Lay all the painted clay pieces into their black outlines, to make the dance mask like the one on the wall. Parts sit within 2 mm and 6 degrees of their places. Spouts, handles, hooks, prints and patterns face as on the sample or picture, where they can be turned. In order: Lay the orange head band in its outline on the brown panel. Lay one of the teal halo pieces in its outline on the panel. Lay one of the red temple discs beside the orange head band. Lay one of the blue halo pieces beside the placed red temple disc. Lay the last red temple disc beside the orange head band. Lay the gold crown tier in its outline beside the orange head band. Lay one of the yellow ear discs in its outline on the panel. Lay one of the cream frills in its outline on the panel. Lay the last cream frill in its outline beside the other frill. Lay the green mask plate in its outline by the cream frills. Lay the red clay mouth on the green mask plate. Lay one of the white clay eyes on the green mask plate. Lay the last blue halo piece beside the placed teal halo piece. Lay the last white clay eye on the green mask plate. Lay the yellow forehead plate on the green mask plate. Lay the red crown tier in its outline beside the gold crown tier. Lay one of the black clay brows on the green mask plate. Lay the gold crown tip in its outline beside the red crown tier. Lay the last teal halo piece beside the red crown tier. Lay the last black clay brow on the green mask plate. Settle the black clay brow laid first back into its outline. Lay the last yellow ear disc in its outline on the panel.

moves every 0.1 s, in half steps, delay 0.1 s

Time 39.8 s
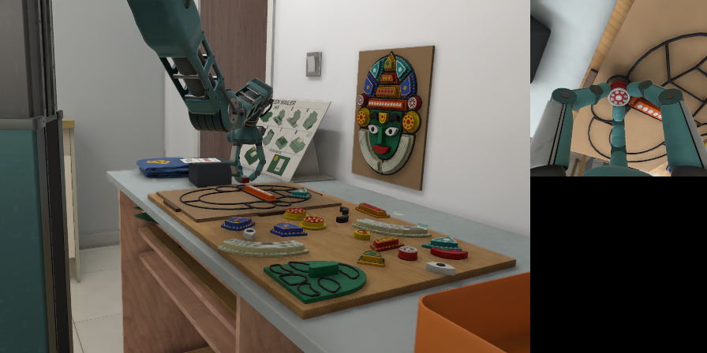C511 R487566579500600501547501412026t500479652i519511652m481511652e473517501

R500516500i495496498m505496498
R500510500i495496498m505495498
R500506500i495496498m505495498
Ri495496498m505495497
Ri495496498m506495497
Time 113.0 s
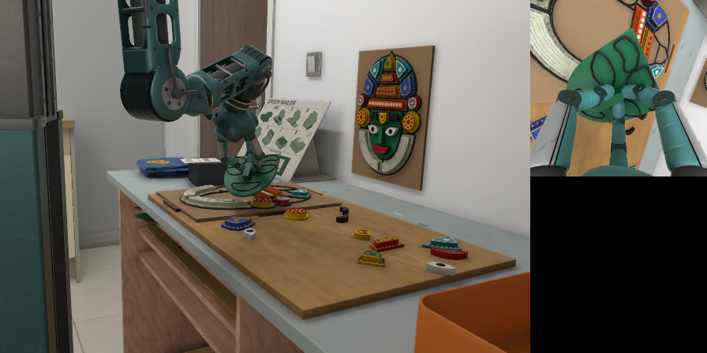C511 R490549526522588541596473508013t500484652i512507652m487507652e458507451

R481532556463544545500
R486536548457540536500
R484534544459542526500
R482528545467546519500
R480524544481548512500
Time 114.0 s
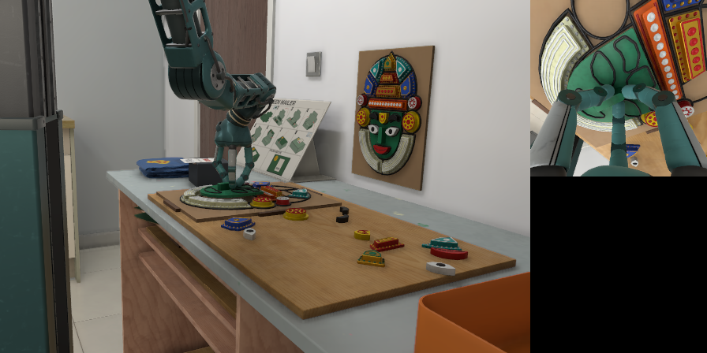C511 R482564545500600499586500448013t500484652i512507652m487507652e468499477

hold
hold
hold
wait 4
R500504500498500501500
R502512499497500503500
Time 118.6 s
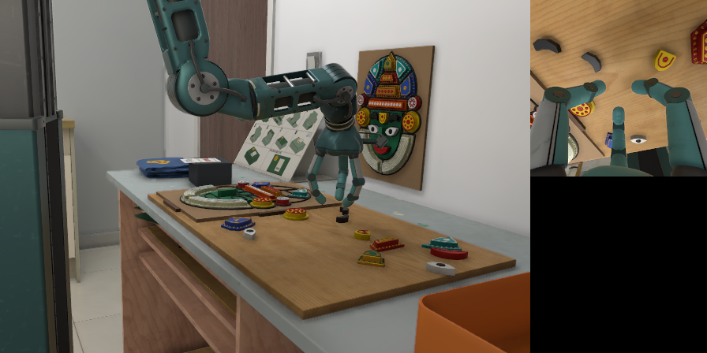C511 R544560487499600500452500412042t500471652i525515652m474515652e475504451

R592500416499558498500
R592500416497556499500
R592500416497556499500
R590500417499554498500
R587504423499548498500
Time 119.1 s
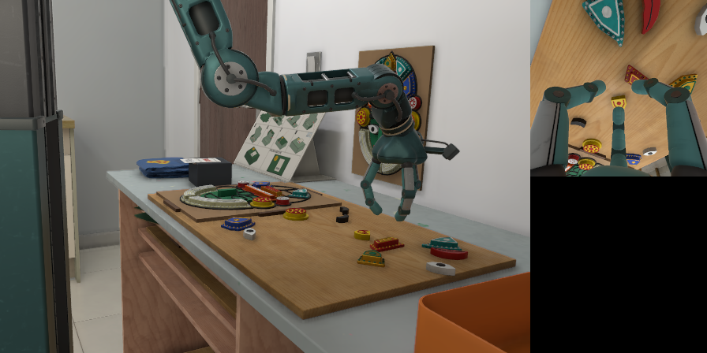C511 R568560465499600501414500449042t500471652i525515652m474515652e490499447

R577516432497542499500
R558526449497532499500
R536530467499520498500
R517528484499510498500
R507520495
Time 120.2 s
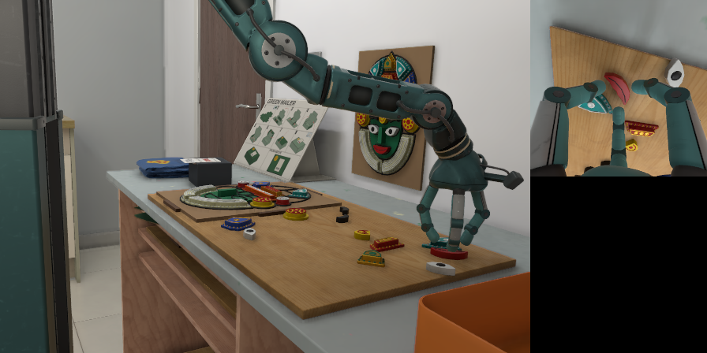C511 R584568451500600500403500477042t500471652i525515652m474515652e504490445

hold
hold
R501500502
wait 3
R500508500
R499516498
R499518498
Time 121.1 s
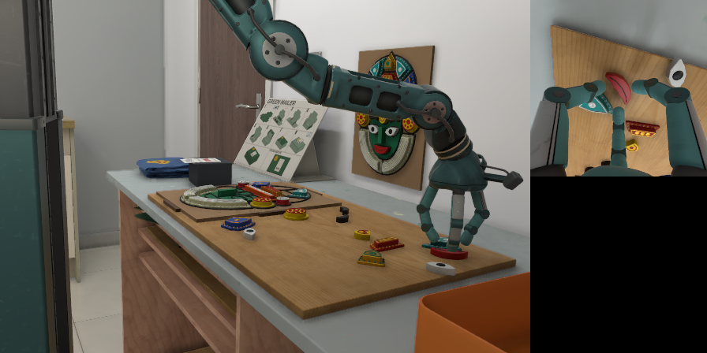C511 R584569451500600500403500477042t500471652i525515652m474515652e505489445

R500516500t500502500i498499500m502499500
R500512500t500508500i493496500m507496500
Rt500501500i498499500m502499500
R500502500t500504499i494496498m507496498
Rt500503500i497498500m503498500
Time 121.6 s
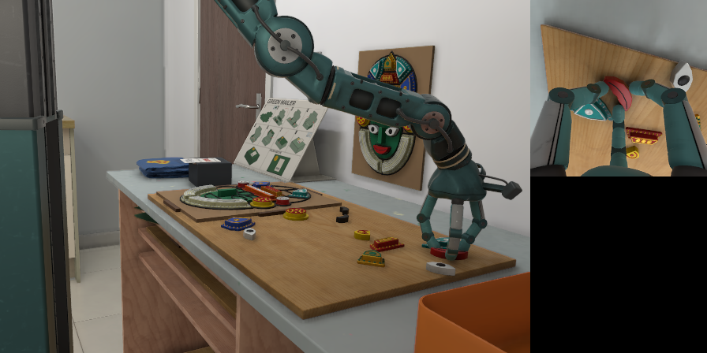C511 R584572451500600500403500477033t500475652i522513652m478513653e506488445

Rm504498500
Rt500504501i501501501m503498501
Rt500501499i498499499m502499499
Rt500504498i493496497m506497497
Ri493496497
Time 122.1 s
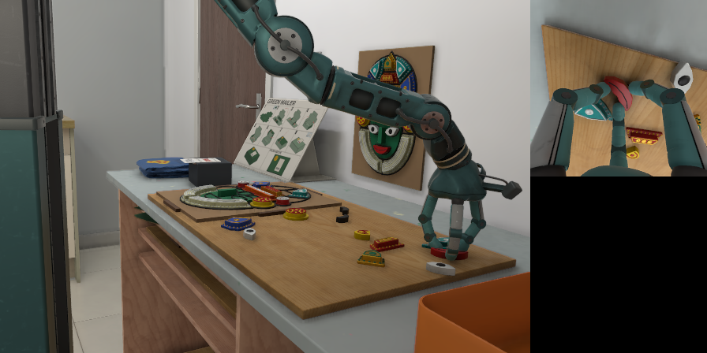C511 R584572451500600500403500477028t500478652i521512652m481511652e507488445

hold
Ri494497498
hold
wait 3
R500496500
R500490500
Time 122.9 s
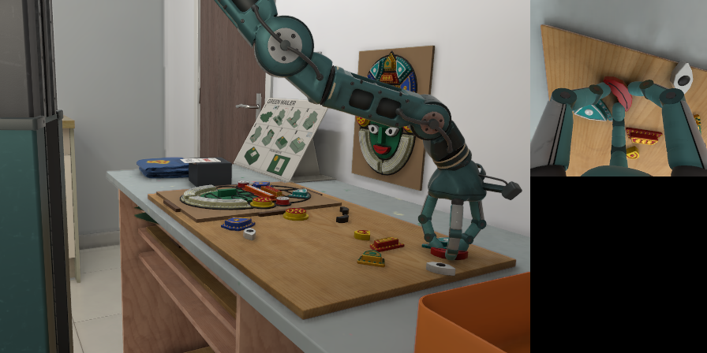C511 R584572451500600500403500477027t500478652i521512652m482510652e506488445

R500480500
R499472503
R489464509500488500500
R478462518500472500500
R457470532501448502500m504498499
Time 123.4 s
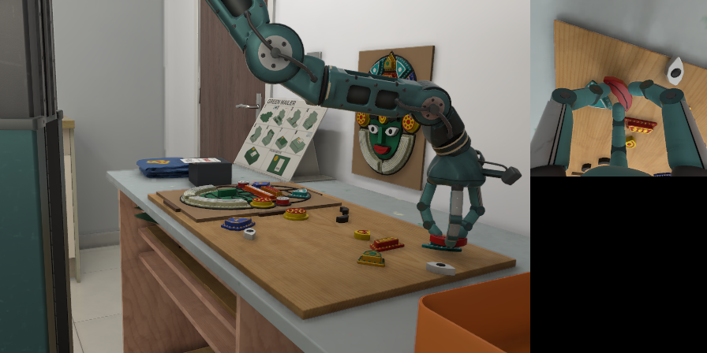C511 R582564452500600500405500468027t500478652i521512652m482510652e501492445

R442478543501430502500t500504498i493496497
R435488550500418500500i492495497m505497498
R432496554500412500500
R430500554500410500500t500504499m506497497
R432500554502410499500
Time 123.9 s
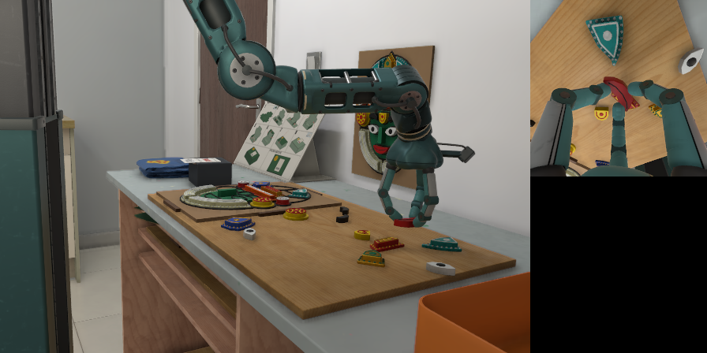C511 R565561465501600499451500413026t500479651i520512652m482510652e491498446

R432500554500410496500
R431498552500410491500m505497498
R430498550501412482500
R433496547502414475500
R435496546504418468500
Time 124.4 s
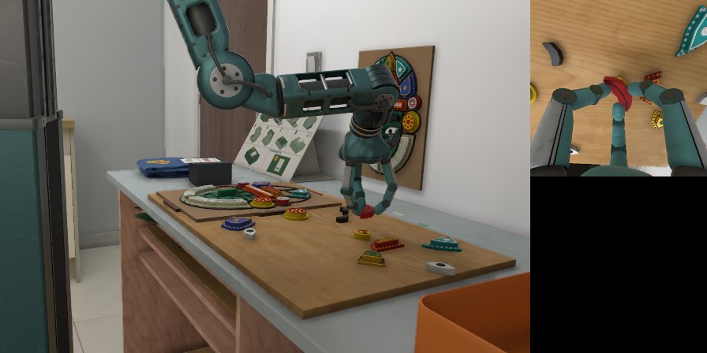C511 R548560479514599504529500404026t500479652i520512652m482510652e480503448

R438494544501420462500
R438492542499420461500
R438490544496420460500
R437492547493418464500
R437494547487418466500
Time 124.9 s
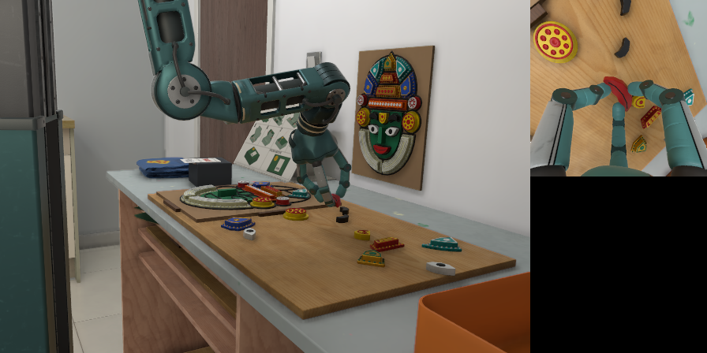C511 R534558490537591520579480442026t500479652i520512652m482510652e465506448

R437496547485418470500
R437496547481418471500
R437498547478416475500
R437500547476416475500
R438500549476418475500
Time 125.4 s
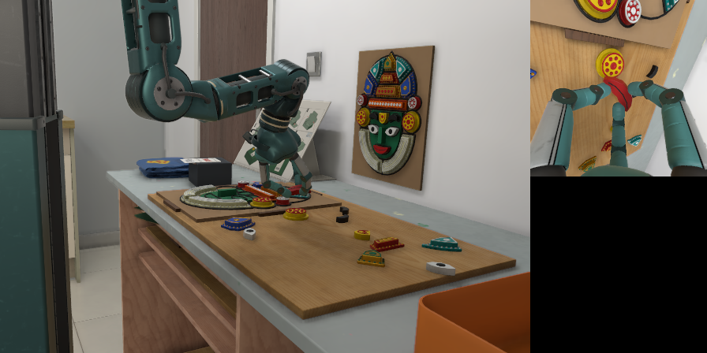C511 R515557504538585537585452523026t500479652i520512652m482510652e456507447

R438500549476418475500
R440498548478418475500
R440498548480418474500
R437498547481418471500
R437500547481418471500
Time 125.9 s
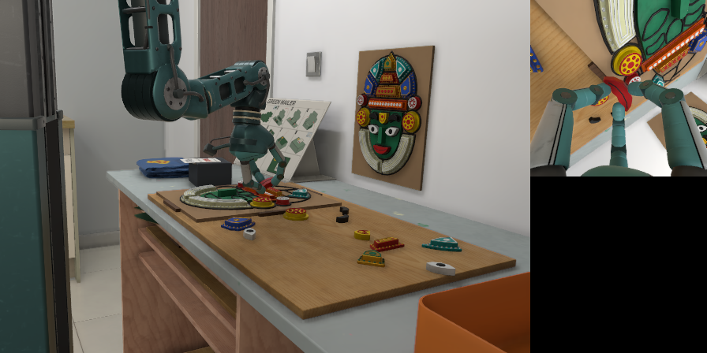C511 R499557517529585545531448579026t500479652i520512652m482510652e455507448

R437500547483418470500
R438502549483418470500
R438504549481418471500
R441504550476418475500t500503499i493496497m504498499
R447508545463426485500t500502499i494496497m503499499
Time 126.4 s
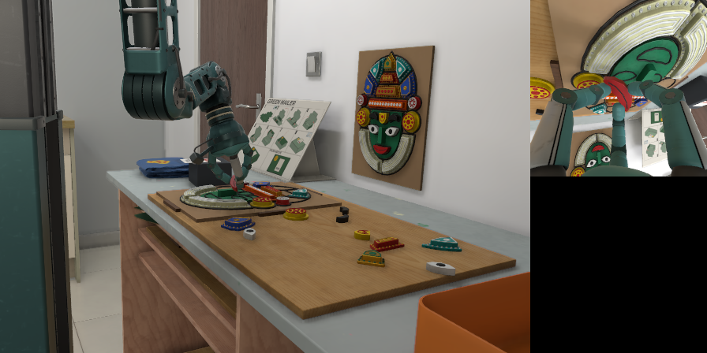C511 R482557529516587546454465582026t500479652i520512652m482510652e454507452

R456512539452438495500m503499499
R463516536446446502500
R468518531448454505500
R475516524459464505500
R483512516469474505500
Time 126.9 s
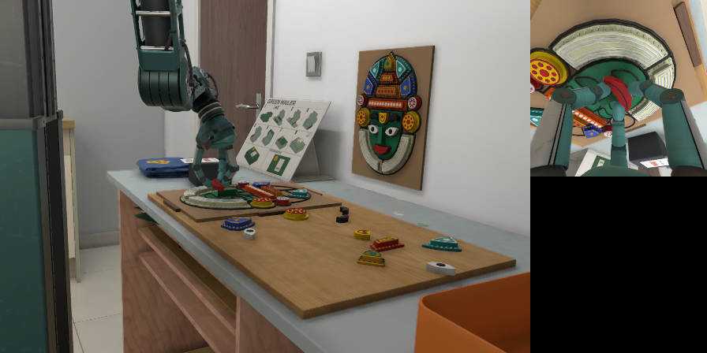C511 R472562537502600509420496559027t500478652i520512652m482510652e454501476

R488510507482482503500
R491508504493488503500
R494506502
R499502503
hold
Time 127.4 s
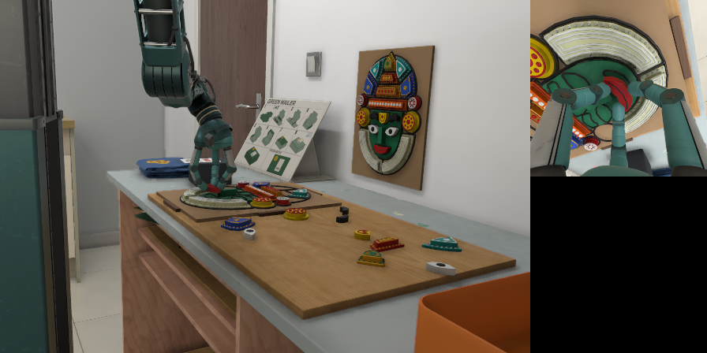C511 R470564538499600500414499551027t500478652i520512652m482510652e453499482

hold
R500502500
Re499488503
Re500476504
Re500470504
R500500500e500472504
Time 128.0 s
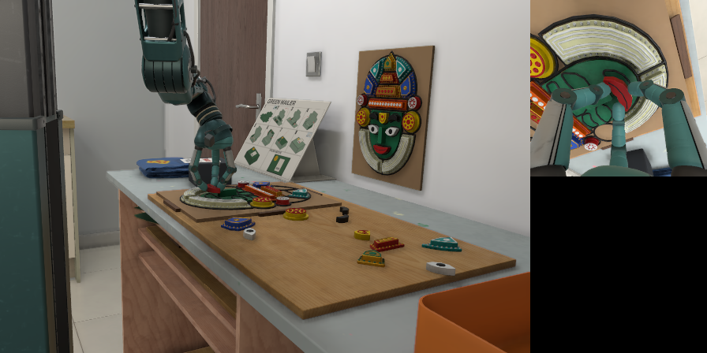C511 R470564538499600500414499551027t500478652i520512652m482510652e453495482

R500498500e500478504
hold
hold
hold
R502500499499500498500
hold
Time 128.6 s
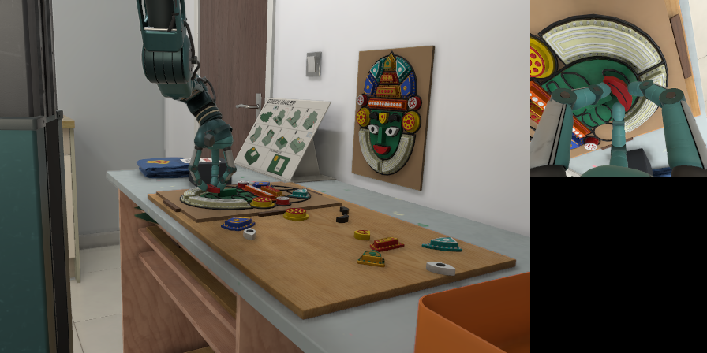C511 R470564538499600500414499551027t500478652i520512652m482510652e453492483

R500500500
R500506500
R500512500499502503500
R502516499
R502514499
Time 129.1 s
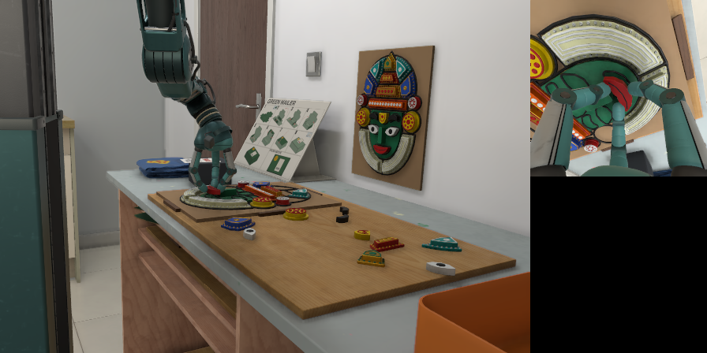C511 R470566538499600499415500552027t500478652i520512652m482510652e454491484

R500510500
R498506501
Rm504498498
hold
hold
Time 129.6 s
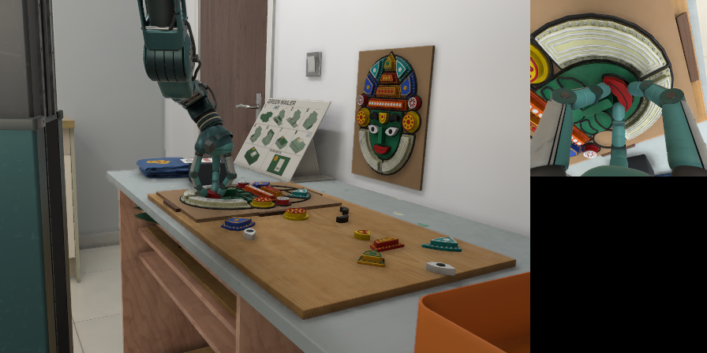C511 R470568538499600499415499552027t500479652i520512652m482510652e454491485

hold
hold
R499500498
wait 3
Rt500501500i497498499m502499500
Rt500501500i499500500m501500500
Rt500499500i501500500m499500500
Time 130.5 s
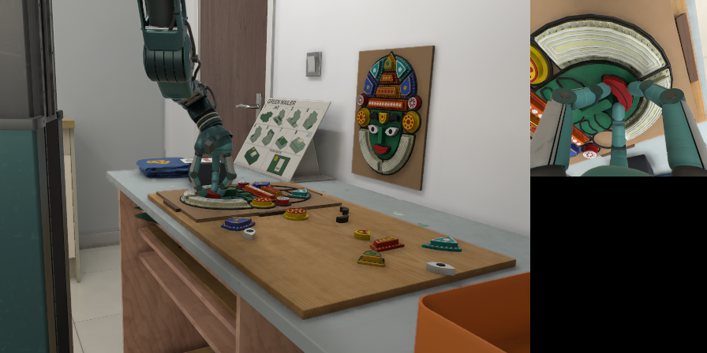C511 R470568538499600499415499552027t500478652i521512652m482510652e454491484

Rt500498500i501501500m498501500
Rt500497500i502501500m498501500
Rt500497500i502501500m497502500
Rt500496500i502501500m496502500
Rt500496500m496502500
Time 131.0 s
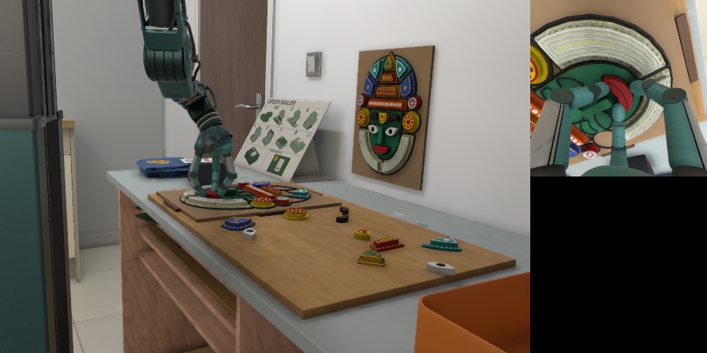C511 R470568538499600499415499552033t500475652i523514653m480512652e454491484

Rm497502500
Rt500499500
Rm498501500
hold
R500496500t500499500i501501499m497502500
R500492500i501501500m498501501
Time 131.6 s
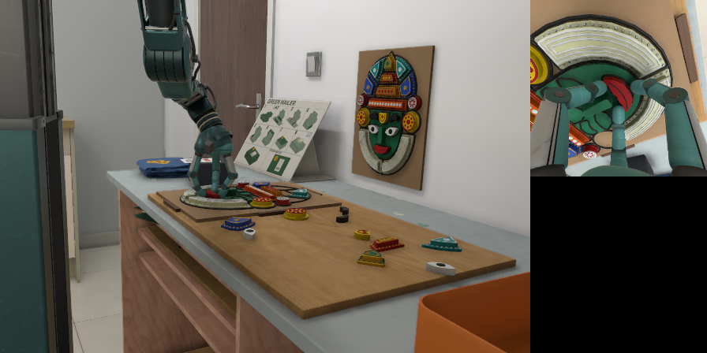C511 R470567538499600499415499552039t500472652i524514653m476514652e454491484

R500482500t500498501
R500470500
R504466489t500500501i499499500m501500500
R512474467499502498500t500505499i494496498m506497498
R522484440499504498500t500502499i498499499m502499499
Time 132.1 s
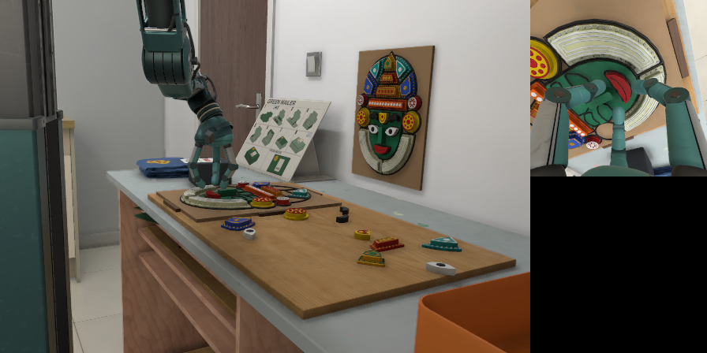C511 R471561535500600499415500553039t500472653i524514652m476514652e454493480

R531492417500506500500i501500500m501500500
R538496401500510500500t500498500i502501501
R541500393500512500500
R540500391500516500500
R539500389499520498500
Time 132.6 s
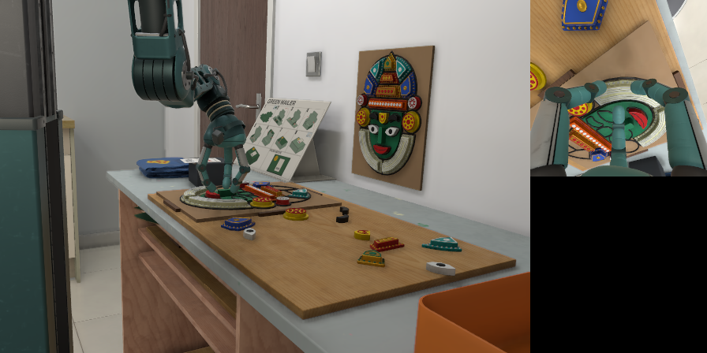C511 R481560510499600500420499561038t500472652i524514652m477514652e455500456

R539500389499524498500
R541502388499528498500
R541504393499534498500
R540508397499538498500
R535516409498536501500
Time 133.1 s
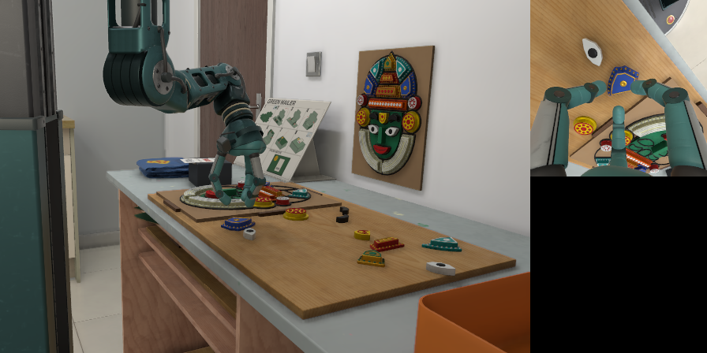C511 R491560481500600500440500580038t500472652i524514652m477514652e449501437

R526528430498528501500
R516536456497520499500
R508532479499512498500
R504520494
hold
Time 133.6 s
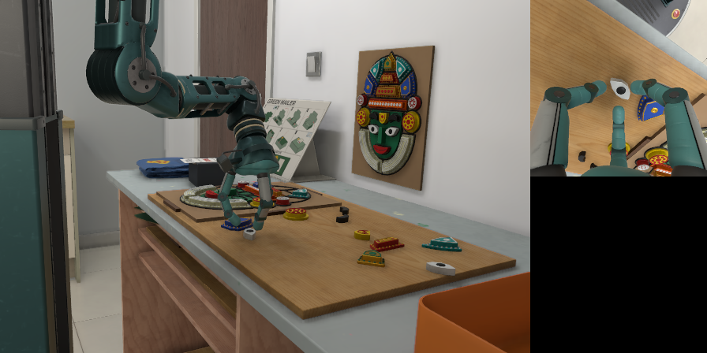C511 R495567470499600500454500589038t500472652i524514652m477514652e446501436

hold
R500500500
hold
R500504500
R500512500
R500516500
R500516500
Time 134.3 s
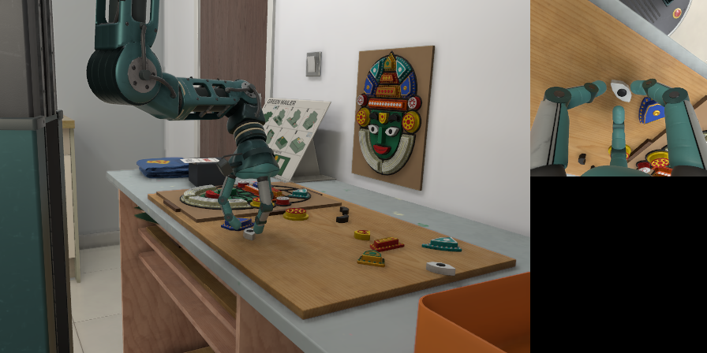C511 R495569470500600500454500589038t500472652i524514652m477514652e446501436

R501512502t500504500i496498500m503498500
R501510502t500509500
Rt500504500i496497500m504498500
Rt500504500i496497500m504498500
Rt500503500i496498500m504498500
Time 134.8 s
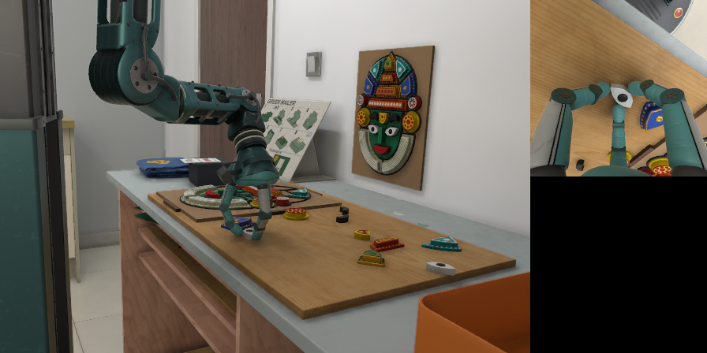C511 R495572471500600500454500589029t500478652i520512653m480512652e446501436

Ri499500500m501499500
Rt500502499i496497498m503498498
Rt500503498i492496496m507496497
Rt500501499i494497497m505498498
hold
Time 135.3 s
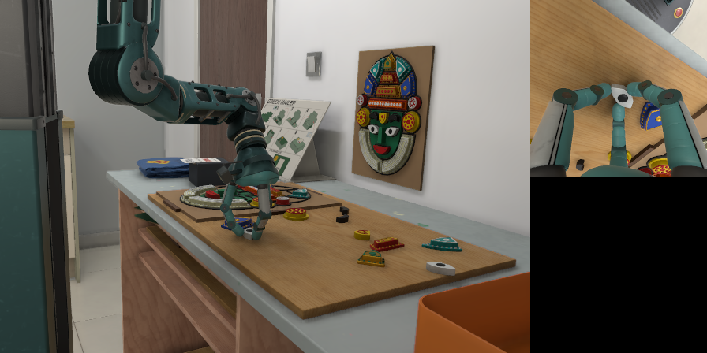C511 R495572471500600500454500589025t500480652i519511652m481511652e446501436

hold
Rt500502499
hold
R500494500
R500484500
R499470503500498500500
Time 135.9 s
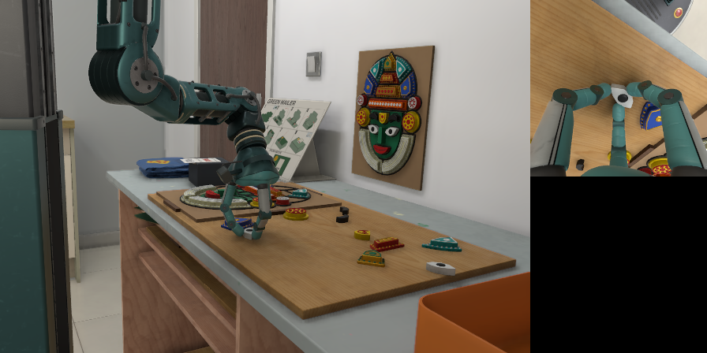C511 R495571471500600500454500589026t500480652i519511652m481511652e446501436

R498460510500494500500
R494458535500482500500
R492464567500470500500m505498498
R490478594500462500500i494497498
R489492610500458500500t500503499
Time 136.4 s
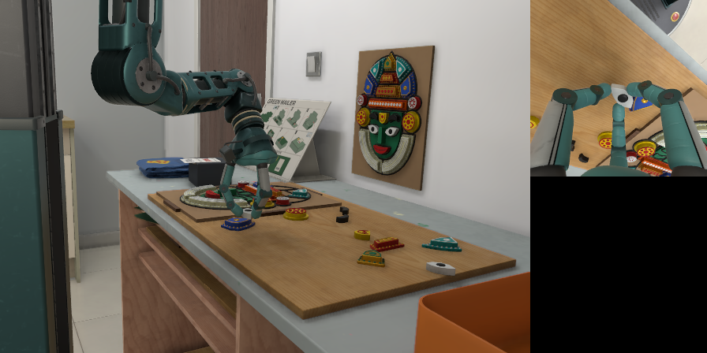C511 R494561480500600500440500580026t500480652i519511652m481511652e450501440

R486500619500458500500
R485500622500462500500i493496497m506497498
R485500622501468502500
R486500619501472502500
R487500615503476501500
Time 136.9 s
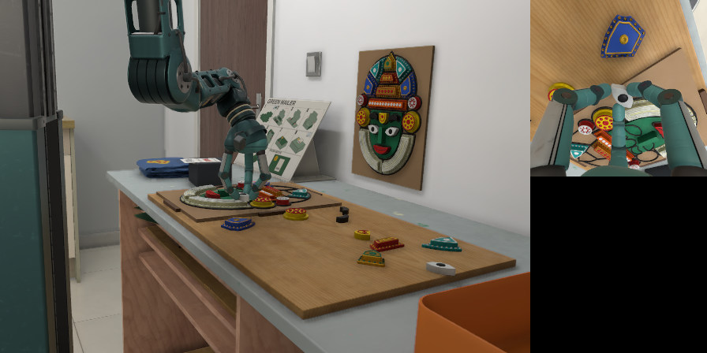C511 R490561512500600499417501556025t500480652i519511652m481511652e457499461

R488500608502480499500m506497497
R490506587502484499500m506497497
R492510562500488500500m506497497
R495510535m506497498
R497508519503498501500m505498498
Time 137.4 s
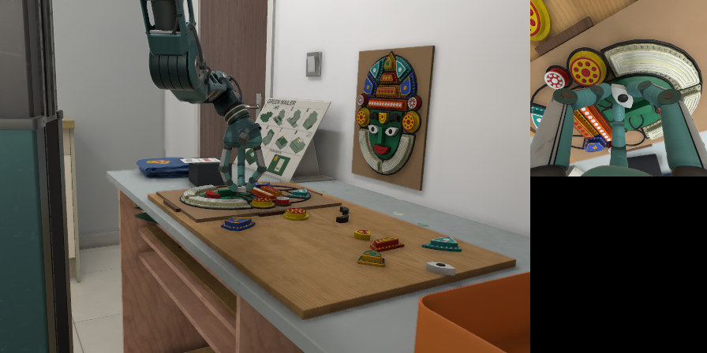C511 R488563535501600499409501542025t500480652i519511652m482511652e459493479

Rm505498498
Rm506497498
Rm506497498
Rm506497498
R502502499m506497497
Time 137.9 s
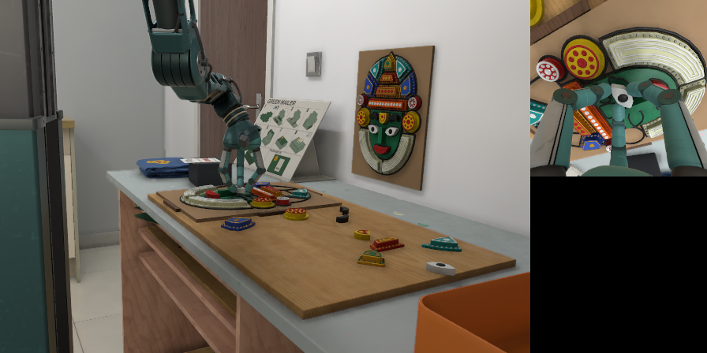C511 R487564536500600500409500542025t500480652i519511652m481511652e459493480

R502508499500498500500m506497497
R504514498499496503500m506498497
R502516499m506498498
R502514499m506498498
R500510500m506498498
